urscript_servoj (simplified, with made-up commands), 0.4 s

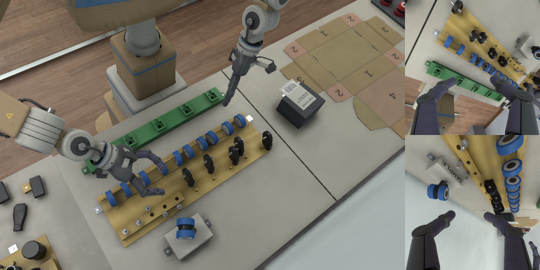R joints 61 56 -82 95 -29 0 -33, 494 -231 174, 46 58 -67, -84 53 -12, 54, tips 0 -41 146, 0 30 147. L joints 100 14 -107 97 -58 4 -58, 400 60 220, 8 -26 -96, 60 -76 25, 64, tips 0 42 146, 0 -39 147. Torso joints 598. Base. Camera 745 -360 942, -33 34 -88, 58 81 9
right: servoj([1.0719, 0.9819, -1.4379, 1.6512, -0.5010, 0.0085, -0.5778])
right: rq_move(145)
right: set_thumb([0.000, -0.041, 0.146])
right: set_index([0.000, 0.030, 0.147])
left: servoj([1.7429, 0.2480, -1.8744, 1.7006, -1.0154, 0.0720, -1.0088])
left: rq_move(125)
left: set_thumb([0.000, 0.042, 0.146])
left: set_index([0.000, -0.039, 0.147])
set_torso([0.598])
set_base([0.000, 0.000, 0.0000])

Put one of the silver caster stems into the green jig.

right: servoj([1.0447, 0.8314, -1.4421, 1.5165, -0.5282, -0.1406, -0.4443])
right: rq_move(193)
right: set_thumb([0.000, -0.023, 0.146])
right: set_index([0.000, 0.022, 0.147])
left: servoj([1.5841, 0.4022, -1.8976, 1.5960, -0.8576, -0.0276, -1.0169])
left: rq_move(152)
left: set_thumb([0.000, 0.038, 0.147])
left: set_index([0.000, -0.038, 0.147])
set_base([0.000, 0.000, -0.0002])
